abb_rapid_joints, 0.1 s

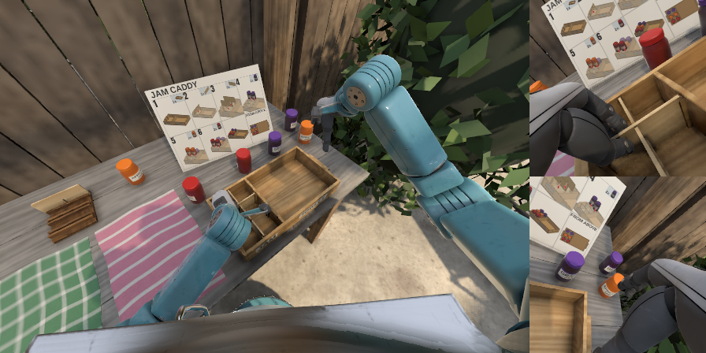R joints 51 29 -33 108 30 -99 37, 544 -200 1033, 0 0 -100, 100 0 0, 96, tips 15 -12 123, 21 106 124, 4 106 125. L joints 9 4 -44 114 -33 -91 74, 414 72 854, 20 -13 -97, -83 -55 -9, 0, tips 16 -40 124, 24 -52 125, 4 -53 125. Torso joints 348. Base. Camera 128 -6 1396, 60 -5 -80, -8 -100 0
T_ROB_R: MoveAbsJ [51.4,29.1,-32.7,108.3,29.6,-98.5,37.4], vmax, fine, tool0;
T_ROB_R: g_MoveTo 96.0;
T_ROB_R: Set_thumb [15.0,-12.0,123.1];
T_ROB_R: Set_index [21.2,105.6,124.3];
T_ROB_R: Set_middle [4.0,106.3,125.3];
T_ROB_L: MoveAbsJ [9.0,4.1,-43.7,113.7,-33.1,-90.8,74.4], vmax, fine, tool0;
T_ROB_L: g_MoveTo 0.0;
T_ROB_L: Set_thumb [16.3,-39.5,124.1];
T_ROB_L: Set_index [23.6,-52.4,125.2];
T_ROB_L: Set_middle [3.7,-52.5,124.9];
Set_torso [347.9];
Set_base [0.0,0.0,0.0];

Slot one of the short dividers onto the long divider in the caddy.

T_ROB_L: MoveAbsJ [8.9,4.1,-43.6,113.6,-33.1,-90.7,74.5], vmax, fine, tool0;
T_ROB_L: Set_thumb [15.7,-38.4,124.2];
T_ROB_L: Set_index [22.2,-53.0,125.1];
T_ROB_L: Set_middle [1.2,-53.0,124.9];
Set_base [0.1,0.0,0.0];
